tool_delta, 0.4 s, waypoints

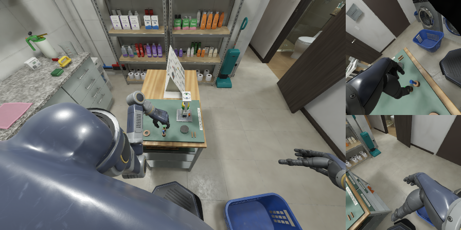R 427 429 127, -39 80 45, 90 23 37, 96, tips 15 -12 123, 21 106 124, 4 106 125, -13 107 122, -28 104 102. L -67 598 355, 0 100 0, -99 0 13, 24, tips 15 -20 124, 15 -74 125, 6 -44 75, -10 -40 66, -22 -39 60. Head 32 53. Camera 728, -1 80 60, 100 1 0

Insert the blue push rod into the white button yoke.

L499499535500500500489t500491500i500508500m500500500r500500500l500500500
